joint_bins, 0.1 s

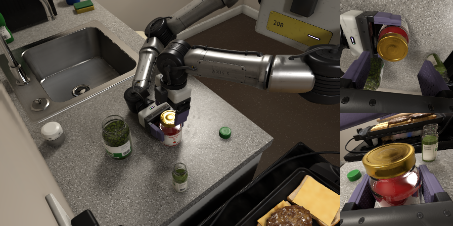R joints 45 40 -61 80 -26 52 -100, 559 -122 57, 7 100 0, 100 -7 0, 71. L joints 96 -2 -99 69 95 -80 -120, 564 -113 153, 8 -5 -100, 18 98 -3, 82. Torso joints 454. Base. Camera 953 277 740, -47 -48 -74, -69 72 -3

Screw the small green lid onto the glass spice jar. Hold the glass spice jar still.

124 132 128 138 127 122 128 165 130 135 128 143 121 134 166 223 128 128 128 128
